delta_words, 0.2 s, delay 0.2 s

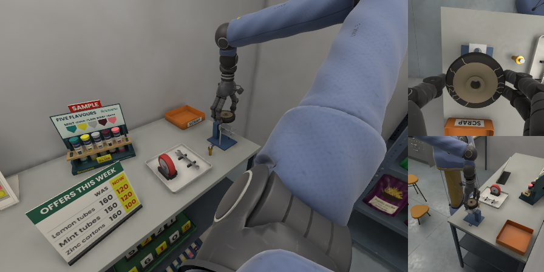R 107 406 787, 1 100 0, -72 1 -69, 92, tips 0 -60 176, 15 55 178, -15 54 178. Base. Head -62 34. Camera 580, 0 56 83, 100 0 0

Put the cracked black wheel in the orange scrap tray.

R left 63 down 1 away 66 tipaway 0 close 15t500526498i500479498m500480498 B500500500 E500500
